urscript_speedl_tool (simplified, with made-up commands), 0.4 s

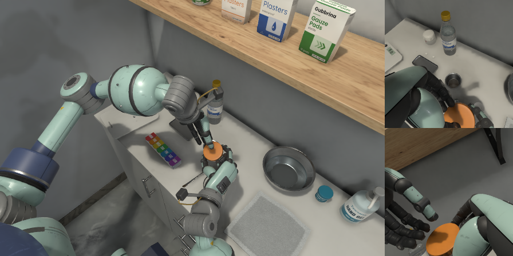R 53 618 403, -18 34 92, 87 -37 31, 30, tips 16 15 124, 15 74 125, 6 46 62, -11 44 56. L 35 572 412, 38 85 -36, 15 -44 -88, 26, tips 15 -27 124, 21 -67 125, 4 -67 125, -12 -68 122. Camera 1647, -2 78 63, 100 2 0

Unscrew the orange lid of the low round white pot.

right: speedl(in_tool([0.000, 0.000, 0.000, 0.00, 0.00, 0.00]), a=5)
right: rq_move(219)
right: set_thumb([0.007, 0.027, -0.016])
right: set_index([0.006, -0.030, -0.019])
right: set_middle([0.000, 0.000, 0.000])
right: set_ring([0.000, 0.000, 0.000])
left: speedl(in_tool([0.000, 0.000, 0.018, 0.01, -0.02, 0.03]), a=5)
left: rq_move(188)
left: set_thumb([0.000, 0.000, 0.000])
left: set_index([0.000, 0.000, 0.000])
left: set_middle([0.000, 0.000, 0.000])
left: set_ring([0.000, 0.000, 0.000])
